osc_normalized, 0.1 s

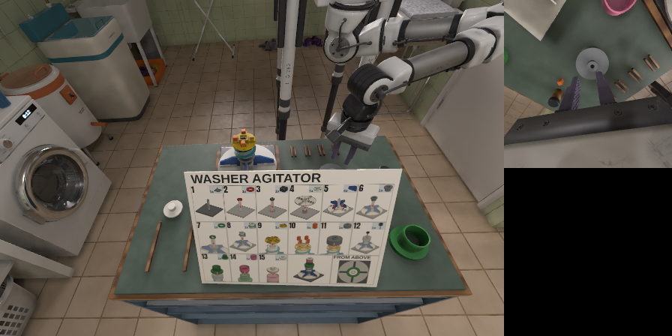R 573 -48 129, 1 -1 -100, -57 -82 1, 28. Base. Camera 996 -269 627, -62 -5 -78, 0 100 -7

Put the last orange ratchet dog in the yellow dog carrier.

[0.026, 0.126, -0.059, 0.003, 0.004, 0.021, 0.49, 0.000, 0.000, 0.000]
